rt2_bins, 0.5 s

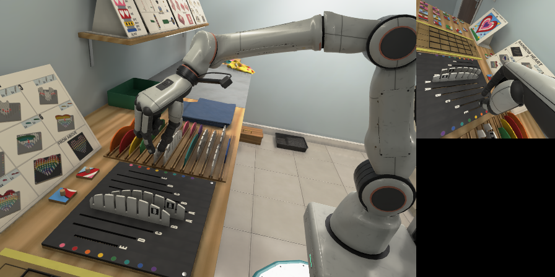R 654 81 948, 4 6 -100, 63 77 7, 0, tips 21 51 177, 23 81 178, 9 62 105, -14 57 94, -30 56 84. Base. Camera 407 641 1302, 17 -87 -46, -96 -25 12

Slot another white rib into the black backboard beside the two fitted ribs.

0 143 76 128 127 130 61 255 128 128 128 128 128 128 128 128 128 128 128 128 128 128 128 128 128 128
